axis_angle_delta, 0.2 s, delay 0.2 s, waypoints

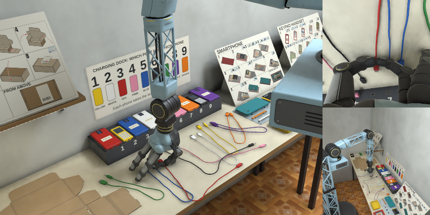R 626 -6 3, 12 -1 -99, 49 87 5, 0, tips 0 -11 157, 30 121 160, 0 8 160, -30 121 160. Base. Camera 17 808 822, 52 -71 -48, -83 -55 -8

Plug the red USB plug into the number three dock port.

position: 0.0 0.0 0.0; rotation: 0.55 0.21 0.81 0.3; thumb: 0.0 1.2 -0.8; index: 0.0 -0.9 0.7; middle: 0.0 -2.0 -1.4; ring: 0.0 -0.8 0.6
base: 0.1 0.0 0.0
